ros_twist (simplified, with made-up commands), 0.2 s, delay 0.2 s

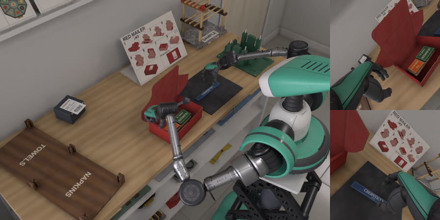R 520 -304 107, 0 0 -100, 99 -17 0, 44, tips 15 17 124, 24 76 125, 6 76 125, -10 40 66, -21 39 60. L 529 193 201, 1 -1 -100, -92 40 -1, 28, tips 15 -25 124, 24 -69 125, 7 -68 125, -10 -40 66, -21 -39 60. Base. Camera -58 1030 1330, 38 -59 -71, -84 -55 0

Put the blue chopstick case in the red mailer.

right_twist: {linear: {x: 0.017, y: -0.018, z: -0.184}, angular: {x: 0.00, y: 0.00, z: 0.00}}
right_gripper: {position: 0.044}
right_thumb: {thumb_x: 0.000, thumb_y: 0.000, thumb_z: 0.000}
right_index: {index_x: 0.000, index_y: 0.000, index_z: 0.000}
right_middle: {middle_x: 0.000, middle_y: 0.000, middle_z: 0.000}
right_ring: {ring_x: 0.000, ring_y: 0.000, ring_z: 0.000}
right_little: {little_x: 0.000, little_y: 0.000, little_z: 0.000}
left_twist: {linear: {x: 0.000, y: 0.000, z: 0.000}, angular: {x: 0.00, y: 0.00, z: 0.00}}
left_gripper: {position: 0.028}
left_thumb: {thumb_x: 0.000, thumb_y: 0.000, thumb_z: 0.000}
left_index: {index_x: 0.000, index_y: 0.000, index_z: 0.000}
left_middle: {middle_x: 0.000, middle_y: 0.000, middle_z: 0.000}
left_ring: {ring_x: 0.000, ring_y: 0.000, ring_z: 0.000}
left_little: {little_x: 0.000, little_y: 0.000, little_z: 0.000}
cmd_vel: {linear: {x: 0.000, y: 0.000}, angular: {z: 0.00}}
